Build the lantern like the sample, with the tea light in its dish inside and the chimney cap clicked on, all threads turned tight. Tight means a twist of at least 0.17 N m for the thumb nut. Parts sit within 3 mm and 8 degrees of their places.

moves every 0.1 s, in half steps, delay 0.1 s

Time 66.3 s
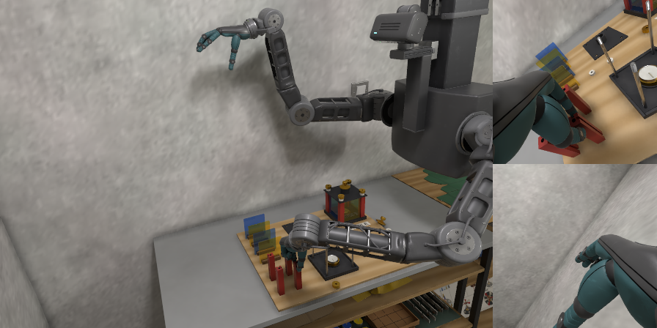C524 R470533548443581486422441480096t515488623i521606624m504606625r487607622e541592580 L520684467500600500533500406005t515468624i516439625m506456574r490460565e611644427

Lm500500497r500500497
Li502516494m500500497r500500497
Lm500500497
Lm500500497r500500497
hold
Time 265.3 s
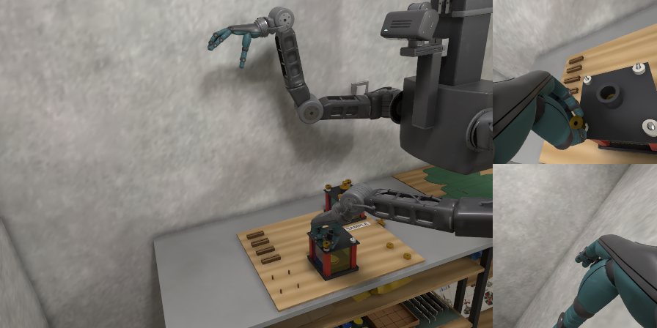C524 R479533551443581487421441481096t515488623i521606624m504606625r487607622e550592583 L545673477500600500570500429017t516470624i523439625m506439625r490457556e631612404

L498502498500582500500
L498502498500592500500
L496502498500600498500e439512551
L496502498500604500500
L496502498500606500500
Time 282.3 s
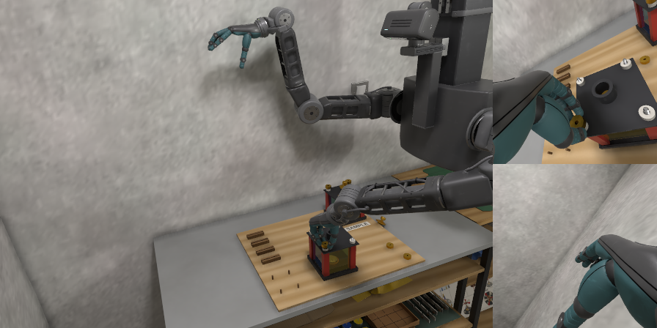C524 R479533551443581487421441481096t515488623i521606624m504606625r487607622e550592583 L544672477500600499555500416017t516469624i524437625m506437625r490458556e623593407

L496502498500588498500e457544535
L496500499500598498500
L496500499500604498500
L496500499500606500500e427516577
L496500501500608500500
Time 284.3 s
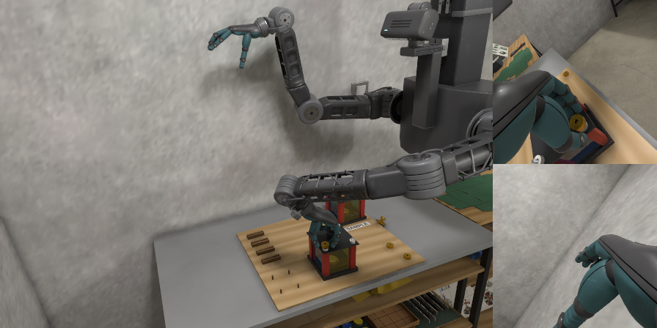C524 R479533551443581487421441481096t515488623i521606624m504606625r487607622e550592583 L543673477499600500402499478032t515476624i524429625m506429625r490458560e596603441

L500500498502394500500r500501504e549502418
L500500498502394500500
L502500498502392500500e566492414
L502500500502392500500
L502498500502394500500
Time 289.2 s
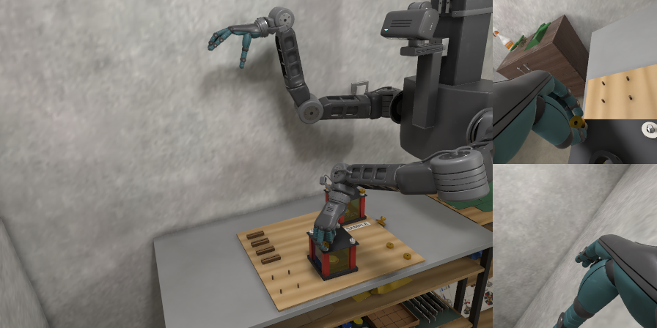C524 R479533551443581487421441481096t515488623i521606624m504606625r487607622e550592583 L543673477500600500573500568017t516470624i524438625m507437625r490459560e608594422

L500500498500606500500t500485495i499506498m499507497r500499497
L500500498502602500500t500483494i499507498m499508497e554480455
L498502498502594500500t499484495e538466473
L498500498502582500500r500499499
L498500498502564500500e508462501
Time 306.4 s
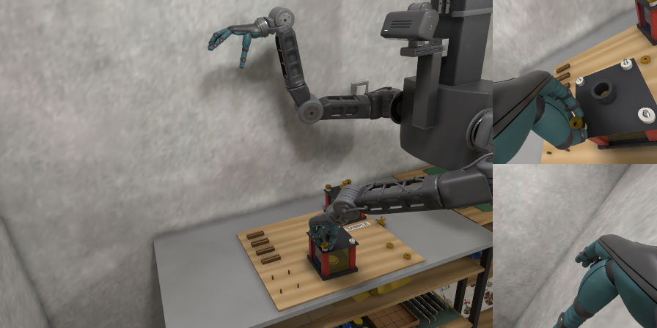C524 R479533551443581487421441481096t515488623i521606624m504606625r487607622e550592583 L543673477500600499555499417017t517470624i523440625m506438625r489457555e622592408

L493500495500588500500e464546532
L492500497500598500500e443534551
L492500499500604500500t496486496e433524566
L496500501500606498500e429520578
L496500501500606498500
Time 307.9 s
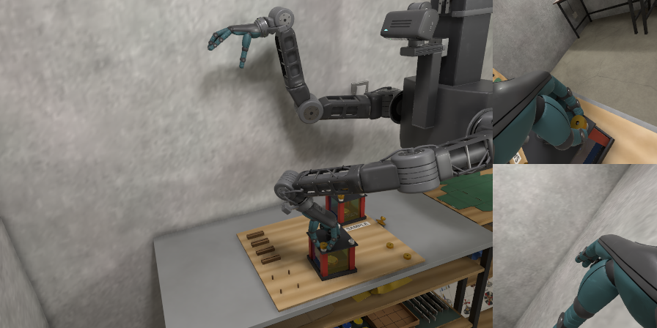C524 R479533551443581487421441481096t515488623i521606624m504606625r487607622e550592583 L542673477499600500403499523019t517472624i524437625m505439625r489457555e593601447

L500500500500456500500t498506500i499492500m500493500r500502505
L500500500500424500500t499503500m501495500r500501505e512512473
L498500498500408500500t499501500i500497500r500501505
L498500498500414500500r500501505
L500500500502448500500r501501505
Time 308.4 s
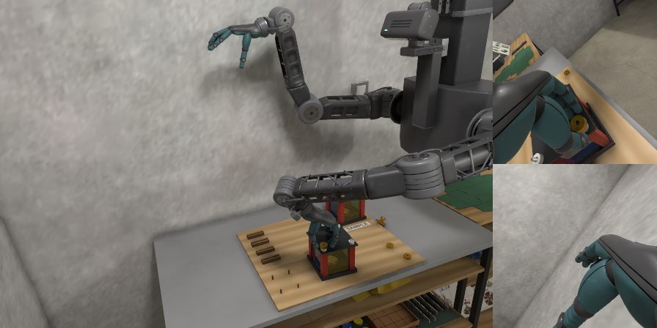C524 R479533551443581487421441481096t515488623i521606624m504606625r487607622e550592583 L542673477499600499403499477033t516477624i523429625m506430625r489458560e595604442

L502498500502482500500r501501504
L500500502
L500500500500500500500
hold
L500500500
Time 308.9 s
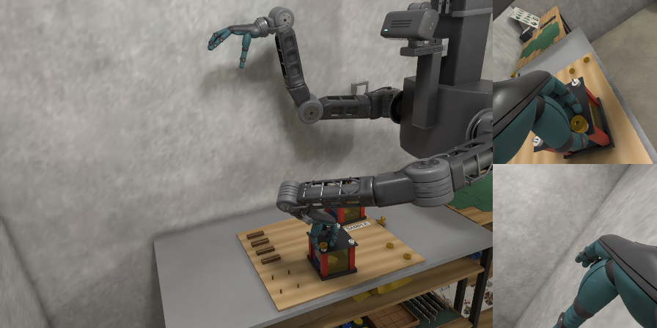C524 R479533551443581487421441481096t515488623i521606624m504606625r487607622e550592583 L542673477499600500411500455032t515477624i524430625m506430625r490459566e598605438

hold
L498500500
L498500498
L498500498
L498500498
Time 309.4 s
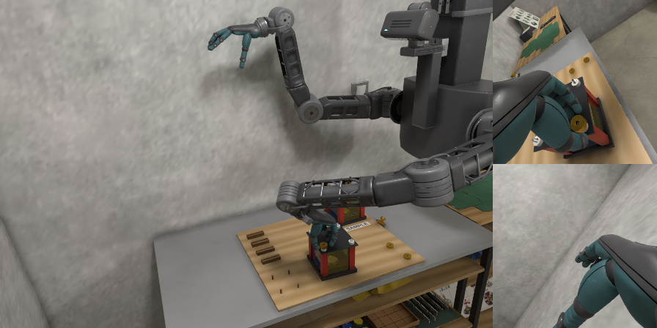C524 R479533551443581487421441481096t515488623i521606624m504606625r487607622e550592583 L542673477499600500411499455032t515477624i524430625m506430625r490459566e597605438

hold
hold
Lt500495500i500505500m500505500
hold
Li500505500m500505500
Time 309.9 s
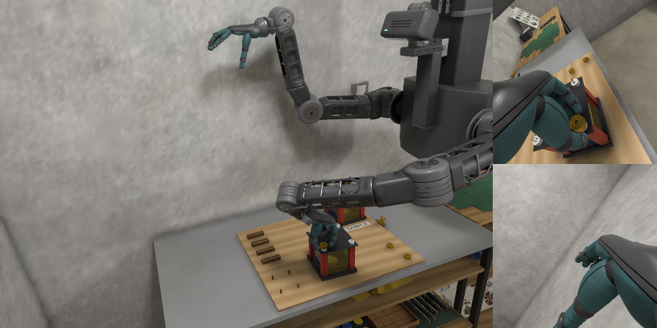C524 R479533551443581487421441481096t515488623i521606624m504606625r487607622e550592583 L542673476499600500411499455028t515475624i524432625m506432625r490459566e597605438

Lt500496500i500505500m500505500
Lt500496500i500505500m500505500
Li500501500m500501500
L498500500t500499499i499502499m500502499
Lt501489497i499507498m499507497r500500499
Lt502479493i498513496m499512495r500500497
Lt502474490i498515495m499514494
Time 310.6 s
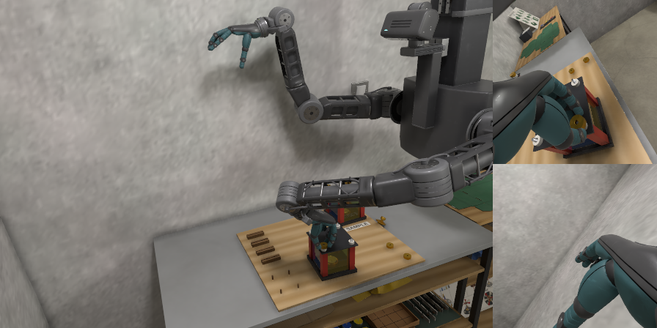C524 R479533551443581487421441481096t515488623i521606624m504606625r487607622e550592583 L542673477500600500411500455018t516470624i524437625m506437625r490459565e597605438

L498500500500506500500t502474490r500500497e495492507
L498500500500534500500t502474490i497515495m500514494r500500497e489490525
L500500500500562500500
L500500500498574500500r500500497
L500500498498576500500t499474490m500512495r500500497e485488534
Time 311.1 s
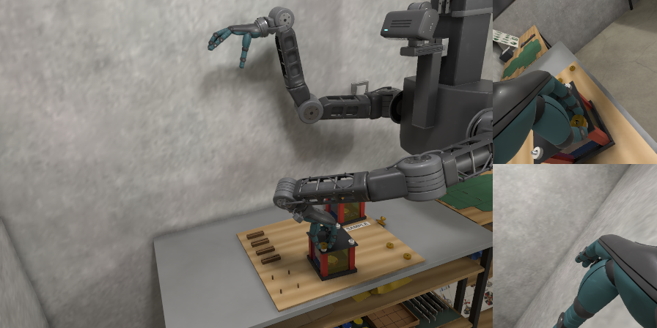C524 R479533551443581487421441481096t515488623i521606624m504606625r487607622e550592583 L542673477500600501401500483016t519469624i524437626m506439625r490459560e595604442

L498500498498578500500
L498500498498570500500t496474490i498517494r499499498
L499500496500544502500
Lt493475490r500499499
Lm500510495r500499499
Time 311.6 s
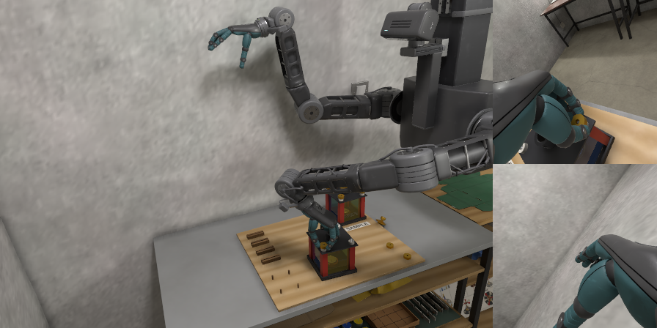C524 R479533551443581487421441481096t515488623i521606624m504606625r487607622e550592583 L542673477499600500407499536015t522468624i525437626m506440625r490458557e593601448

Lt492475489i496516494r500499499
Lt496482494i497511497m500507497
L499500496498498500500t498495499i499503499m500502499
L498500498t500502500i501499500m500499500r500501501
L498500498500496500500t500503500i501497500m500497500
L498500498500486500500t499505500i500495500m500494500e500494502
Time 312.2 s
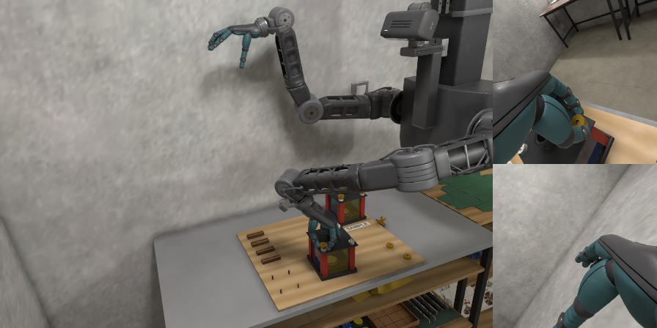C524 R479533551443581487421441481096t515488623i521606624m504606625r487607622e550592583 L542673477500600500407500536018t522470624i525436626m506437625r490458557e593601448

L498502500500448500500t496508500i499493499m501492499r500501504
L496502499502412502500t495506501i499495500m501493500r500501505
L498502498502394500500t495503500i499498500m501496500r500501506e520518456
L501498496500400500500m500499500r500501505
L500498500500438500500r500500504
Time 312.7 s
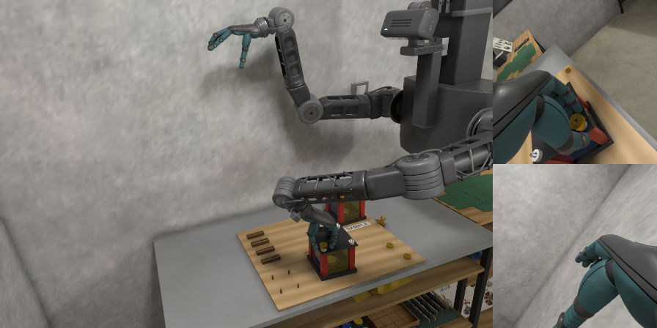C524 R479533551443581487421441481096t515488623i521606624m504606625r487607622e550592584 L541673476499600500404499474033t517477625i524429626m507429625r490460563e595604444

Lt499500500m500501500
L500500502502498500500
hold
hold
hold
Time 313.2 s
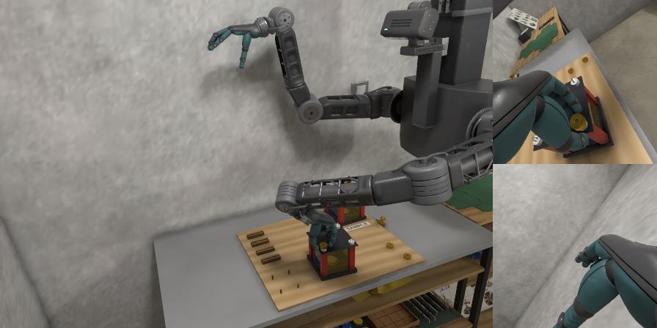C524 R479533551443581487421441481096t515488623i521606624m504606625r487607622e550592583 L541673476499600500410499457032t515477624i524430626m506430625r490459566e597604439

L502500500
hold
L502500500
L502500500
Lt500495500i500506500m500504500
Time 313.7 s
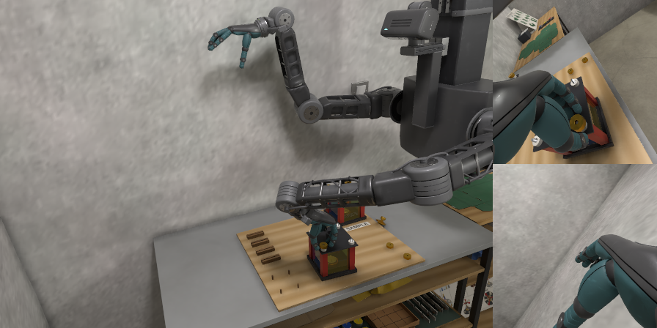C524 R479533551443581487421441481096t515488623i521606624m504606625r487607622e550592583 L542673477499600500410499457032t515477624i524430626m506430625r490459566e597604438

hold
Li500506500m500504500
Lt499496500i500506500m500504500
Lt499496500i500506500m500504500
Lt500496500i500501499m500505500
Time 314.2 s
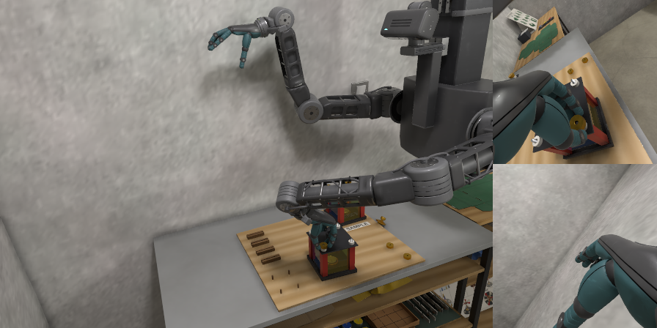C524 R479533551443581487421441481096t515488623i521606624m504606625r487607622e550592583 L542673477499600500410499457021t515472624i524436626m506435625r490459566e597604438

Lt500496499i499505499m500502500
Lt501485495i498510496m499506497r500500498
Lt502476491i498515495m499510495r500500497
Lt502481493i498512496m500508496
L498500500500522500500r500500497
L500500502500560500500t501481494i497512496m500508497r500500497
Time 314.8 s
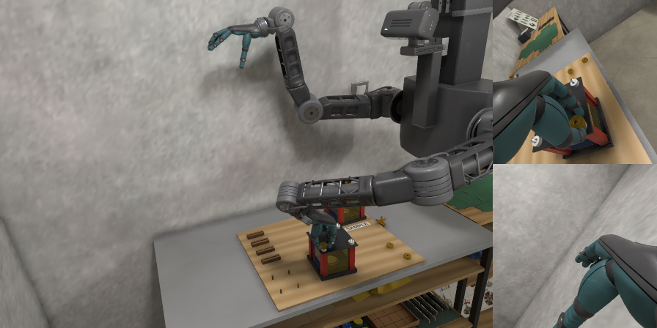C524 R479533551443581487421441481096t515488623i521606624m504606625r487607622e550592583 L542673476499600500409499458017t516469624i525438626m506437625r490459563e597604438

L500500502498590500500t501480493i497513496m500509496e477488550
L500498502498600500500t499477492i497514495m499510496r500499497
L500498500498580500500t499474490i497516494m500510496e488482527
L500498498498540500500t497474490i498517494r500499497
L498498498500512500500t494475490m500507497
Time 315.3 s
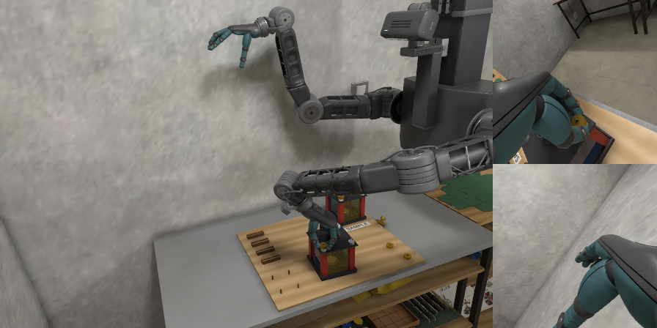C524 R479532551443581487422441481096t515488623i521606624m504606625r487607622e550592583 L542673477499600500404500526015t521469624i523437626m506441624r490458559e593602447

L499498496500502500500r500499498
hold
Lt496487496i498508497m501504498
L500500500500498500500t501500500i499499500m501501500r500501501
L500500500500496500500t501503500i499497500m501499500
Lt500504500i500495500m500496500
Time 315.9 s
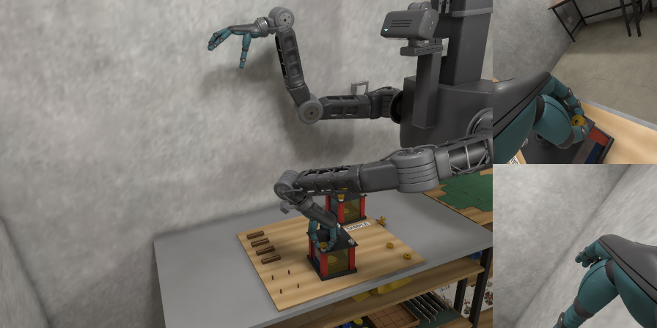C524 R479533551443581487421441481096t515488623i521606624m504606625r487607622e550592583 L542673477500600500404500528016t521469624i525437626m505439624r490458557e593601448

L498500498500498500500t497509500i500490499m500490500r500501502
L498500498500496500500t495509500i499491499m501489500r500501505
L500494500t495505500i499495500m501492501r500501506
L502482502t496501500i499500500m501497501r500500506
L502468502500498500500r500500504
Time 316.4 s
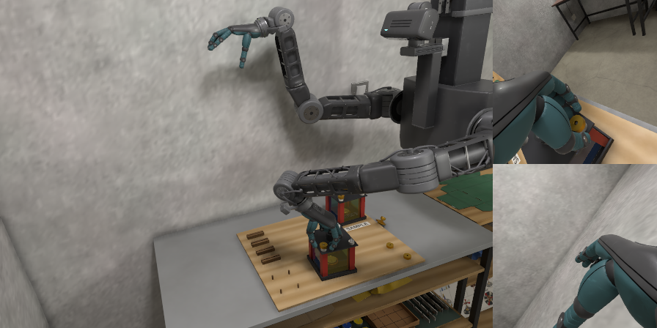C524 R479533551443581487421441481096t515488623i521606624m504606625r487607622e550592583 L542673477500600500403500524036t518479624i524427625m506428625r490460562e593602447

L501458504500496500500t498500500m500501500
L505458511500490500500e501474494
L508462519500482500500
L511476526500474500500
L514490530500468500500
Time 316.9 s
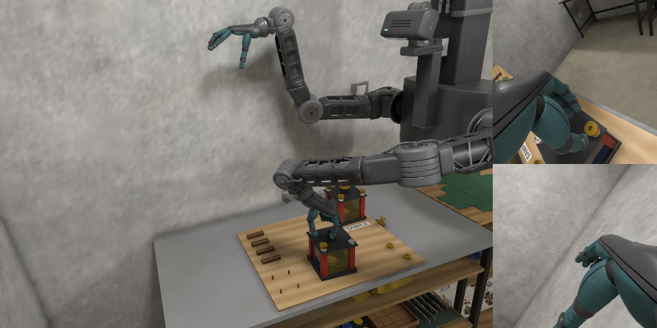C524 R479533551443581487421441481096t515488623i521606624m504606625r487607622e550592583 L543663479499600500402499517035t515478624i524428625m506428625r490460566e594596446

L518502535500466500500
L517508539500464500500
L517508539502462500500
L517508537502462498500e504506488
L515508536502462500500
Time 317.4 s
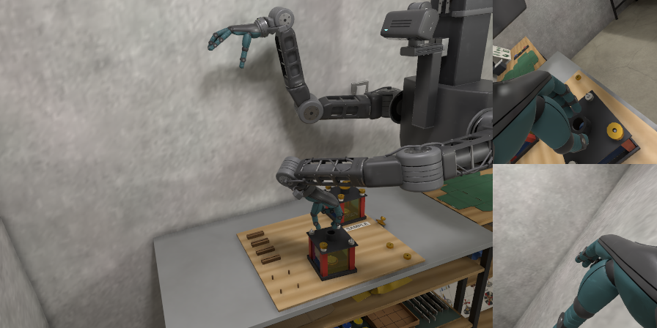C524 R479533551443581487421441481096t515488623i521606624m504606625r487607622e550592583 L547663488499600499401499486035t515478624i524428625m506428625r490460566e595599443

L515508538500464500500
L517510539500464500500
L517508537502464500500
L517508537502462500500m500499500e511502477
L517508537502462500500
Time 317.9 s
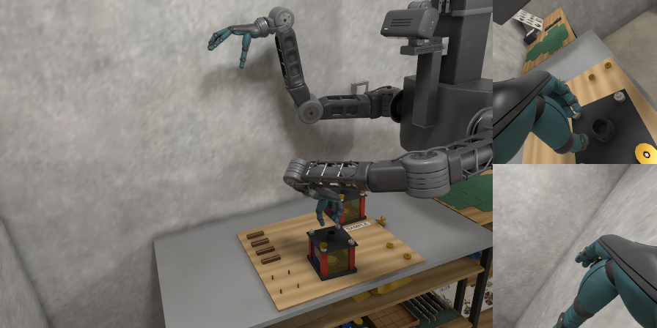C524 R479533551443581487421441481096t515488623i521606624m504606625r487607622e550592584 L551665498500600499411499454035t515478624i524428625m506428625r490460566e597601439

L517508537500464500500
L517508537502464500500
L515508538502462500500
L515508536502462500500e508498483
L517508537500464500500t500501500i500499500
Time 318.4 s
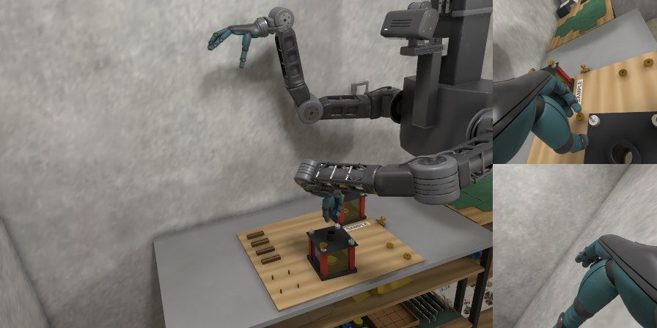C524 R479533551443581487421441481096t515488623i521606624m504606625r487607622e550592583 L555668508500600500432499427036t515478624i524428625m506427625r490460566e599602434

L517506537500464500500
L517506537502462500500
L517508537502462500500
L517510537502464500500e503488494
L517508539500464500500
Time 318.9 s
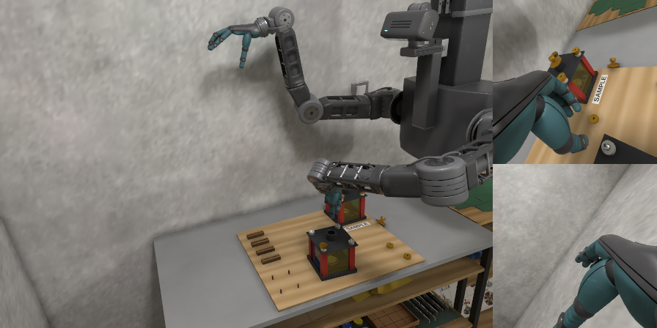C524 R479533551443581487421441481096t515488623i521606624m504606625r487607622e550592583 L560669518500600500460500408037t515479624i524427625m506427625r490460566e601601430

L515508538500464500500
L517510537500462500500
L516514534500462500500
L514522530502464500500
L511540524502464500500e489472521
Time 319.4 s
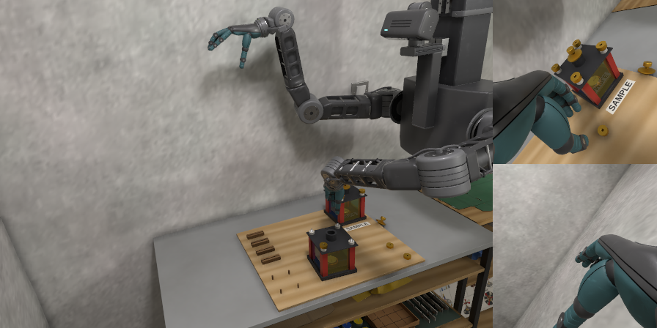C524 R479533551443581487421441481096t515488623i521606624m504606625r487607622e550592583 L564672528500600499493499400037t515479624i524427625m506427625r490460566e601595431

L508556515500462500500
L505566509500466500500
L503568504502470500500e484498532
L502558500500476500500e490516519
L500540500500484500500e495526507
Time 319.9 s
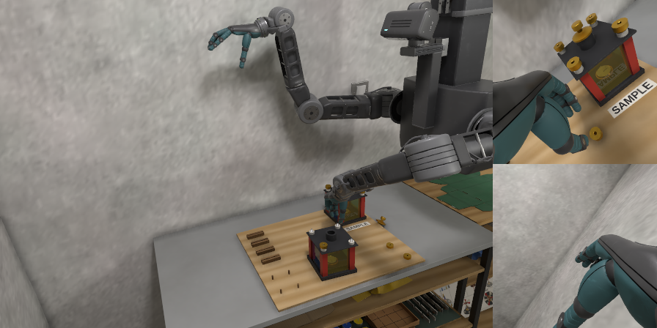C524 R479533551443581487421441481096t515488623i521606624m504606625r487607622e550592583 L566687532500600500524500403037t515479624i524427625m506427625r490460566e597590438

L498522500500490500500
L498508500
hold
hold
hold
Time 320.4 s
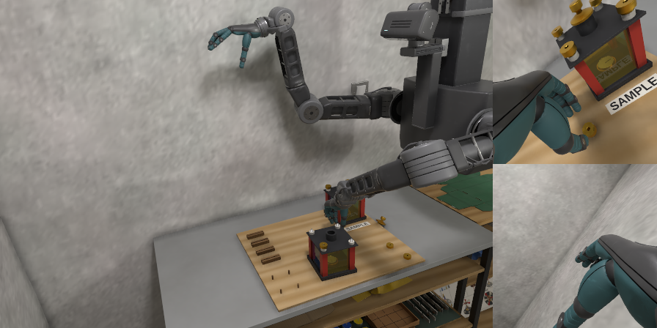C524 R479533551443581487421441481096t515488623i521606624m504606625r487607622e550592583 L566693532500600500532500405037t515479624i524427625m506427625r490460566e597594438

L500508500e500514498
L500518502e501528494
L500530502e505546491
L501538504
L502538502e504546499
L500534502e506548497
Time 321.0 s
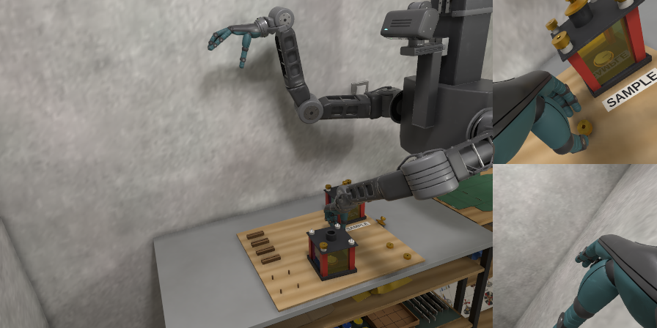C524 R479532551443581487422441481096t515488623i521606624m504606625r487607622e550592583 L566698532500600500532500405037t515479624i524427625m506427625r490460566e597601438

L500522500e507534495
L500512500
hold
hold
Lt500496500i500504500m500505500
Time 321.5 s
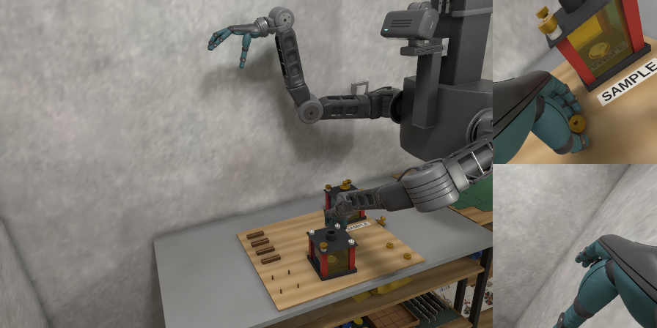C524 R479533551443581487421441481096t515488623i521606624m504606625r487607622e550592583 L566703532500600500532500405037t515479624i524427625m506427625r490460566e598608437

hold
Lt500496500i500504500m500505500
Lt500497500i500504500m500505500
Lt500497500i500504500m500505500
Lt500497500i500504500m500505500
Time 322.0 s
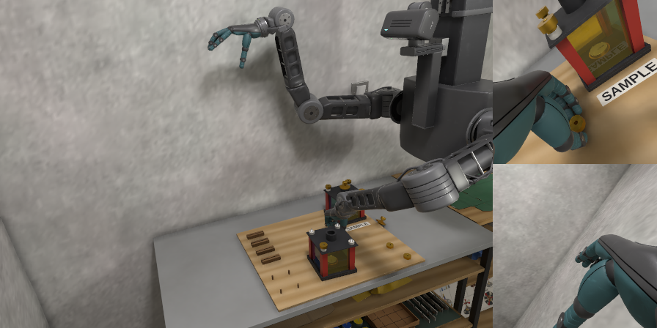C524 R479533551443581487421441481096t515488623i521606624m504606625r487607622e550592583 L566703532500600500532500405026t515475624i524432625m506434625r490460566e598608437

Lt500497500i500505500m500505500
Lt500496500i500504500m500505500
Lt500501500i500505500m500500499
Li500505500m500499500
Lt500496499i500501499m500502499
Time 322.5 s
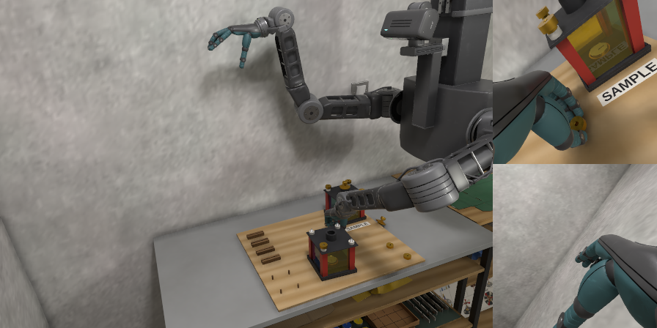C524 R479533551443581487421441481096t515488623i521606624m504606625r487607622e550592583 L566703532500600500532500405021t515474624i524438626m506438625r490460566e598608437

Lt501488498i499502499m500506499r500500499
Lt501487497i499502499m500506498r500500497
Lt501490498
Lt500490498i499505499m499506498r500500497
Lt500489497i499506498m499507497r500500497
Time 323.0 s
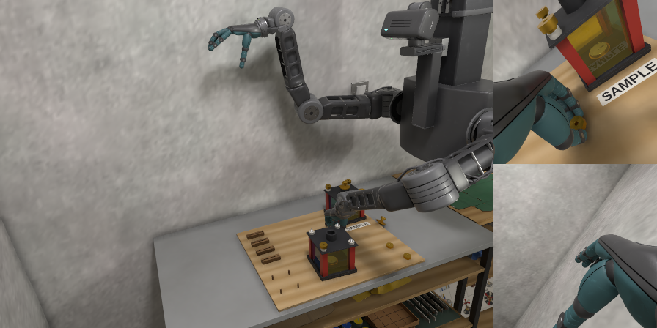C524 R479533551443581487421441481096t515488623i521606624m504606625r487607622e550592583 L566703532500600500532500405018t516471624i523438625m507439625r490460563e598608437

Lt500488497
L500498500r500499497
L500488500r500499497
L500476500
L498460498500496500500r500499497
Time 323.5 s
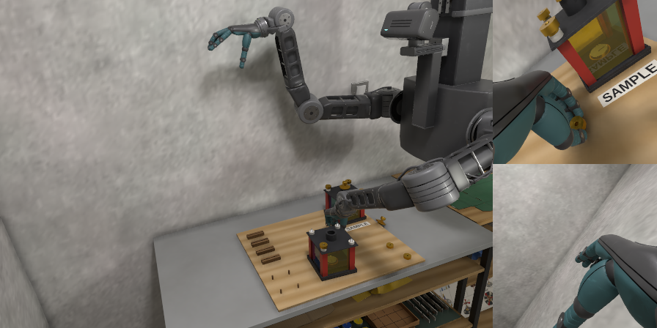C524 R479533551443581487421441481096t515488623i521606624m504606625r487607622e550592583 L566702532500600500532500405017t516471624i523439625m506439625r490459558e598608437

L495450495500492500500
L491444491500488500500
L486446486500480500500
L482454480500472500500
L479464477500468498500e515494474
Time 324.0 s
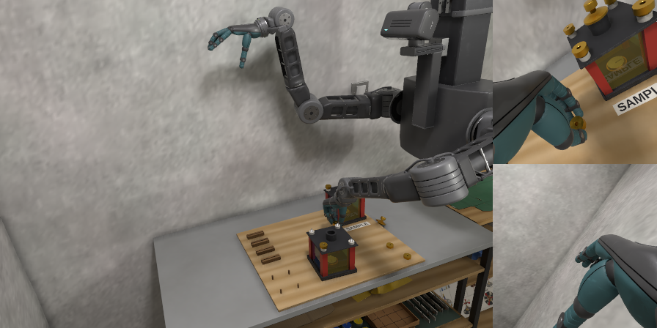C524 R479533551443581487421441481096t515488623i521606624m504606625r487607622e550592583 L563689530500600500543500410017t516471624i523439625m506439625r490458556e600602432

L477470475500466498500e515498476
L475472475500464500500e515502478
L475474475500462502500e512504483
L475474475500462500500
L475474475500464500500
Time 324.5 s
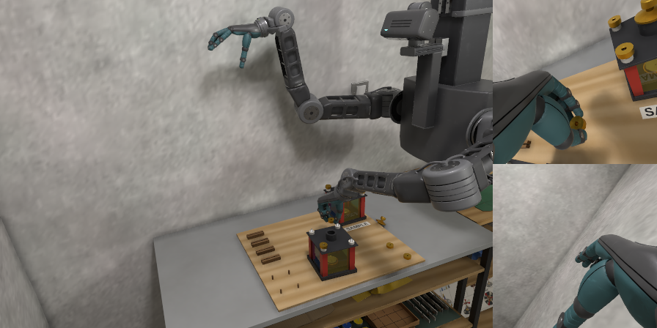C524 R479533551443581487421441481096t515488623i521606624m504606625r487607622e550592583 L557681523500600500570500428017t516471624i523439625m506439625r490458556e604602426

L475472475500464500500
L477474475500464500500
L477472475500464500500t499488497r500499500
L475474475500464500500
L475474475500462500500
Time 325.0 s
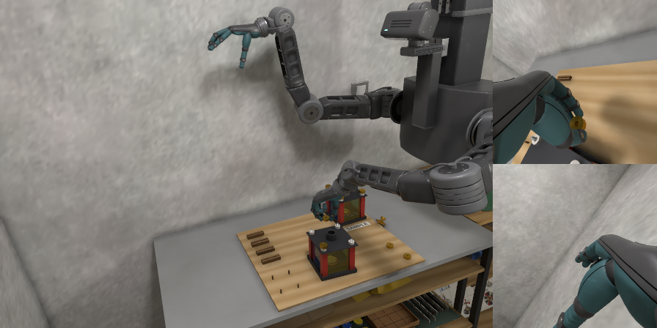C524 R479533551443581487421441481096t515488623i521606624m504606625r487607622e550592583 L551674516500600501589500455017t515471624i523439625m506439625r490457556e607602423

L475474475498462500500e495490505
L477472475498464500500e496484503
L475472475500464502500e495488505
L475474475500464500500t500487496e495492505
L475474475500464500500e493488509
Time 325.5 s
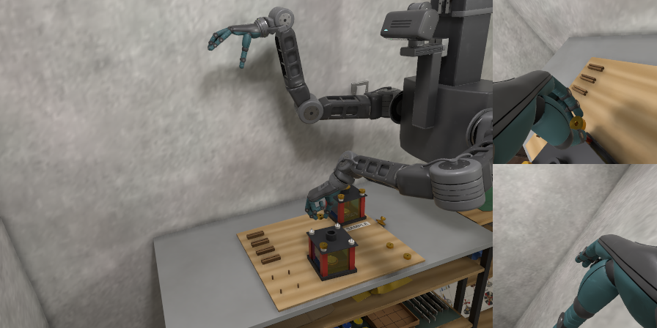C524 R479533551443581487421441481096t515488623i521606624m504606625r487607622e550592583 L545667509500600501599500488017t515471624i523439625m506439625r490457556e606600424

L475472475498464500500t500486496m500507497
L475472475498464500500
L477476477500464500500
L480492479500468500500i499506498m500508497
L482506482500474500500
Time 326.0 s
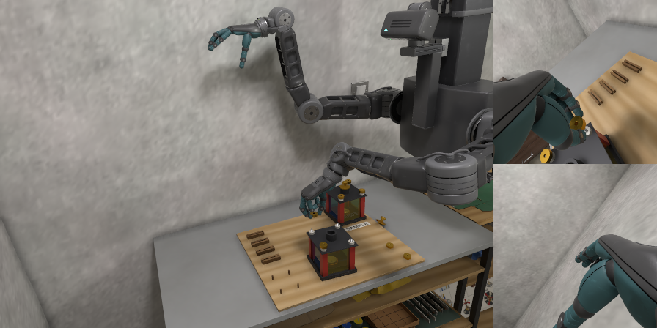C524 R479533551443581487421441481096t515488623i521606624m504606625r487607622e550592583 L539660503500600501598500520017t514471624i523439625m506439625r490457556e604598426

L488522486500482500500t501485496
L493530491498488502500
L496532498
L498526500e497510506
L500516500e500502500
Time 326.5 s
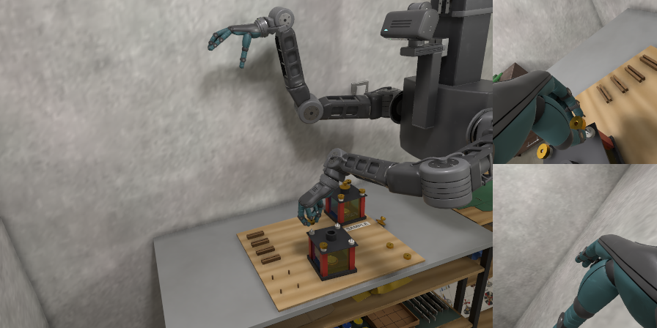C524 R479533551443581487421441481096t515488623i521606624m504606625r487607622e550592583 L536667500500600500595500532017t515471624i523439625m506439625r490457556e602601429

Le500500500
hold
hold
hold
L500500498502500498500
hold
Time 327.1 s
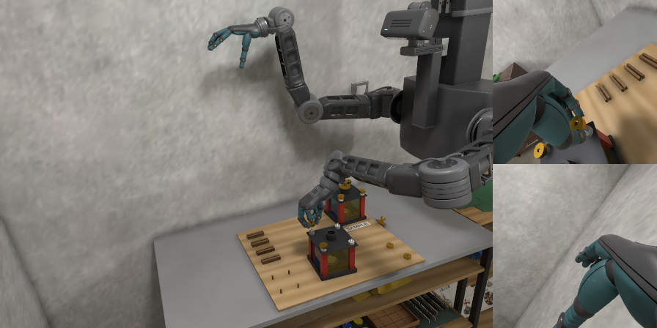C524 R479533551443581487421441481096t515488623i521606624m504606625r487607622e550592583 L536668500500600500595501532017t515471624i523439625m506439625r490457556e602602429

L498504498
L498510500
L500514500
L500516500
L500516500
